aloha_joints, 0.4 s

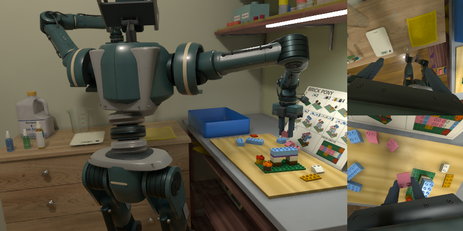R joints 47 106 -71 107 -86 66 41, 279 -543 119, -1 0 -100, -63 -78 0, 30. L joints -20 134 40 108 132 -88 41, 380 260 402, 0 0 -100, 0 -100 0, 110. Torso joints 446. Base. Camera -897 -471 465, 92 32 -23, 32 -95 -4
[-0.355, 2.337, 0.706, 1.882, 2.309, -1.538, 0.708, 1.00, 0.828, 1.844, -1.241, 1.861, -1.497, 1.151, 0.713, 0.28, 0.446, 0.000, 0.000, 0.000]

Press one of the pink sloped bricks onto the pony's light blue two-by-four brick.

[-0.355, 2.339, 0.707, 1.879, 2.310, -1.539, 0.706, 1.00, 0.815, 2.047, -1.378, 1.922, -1.405, 1.014, 0.963, 0.00, 0.445, 0.000, 0.000, 0.000]
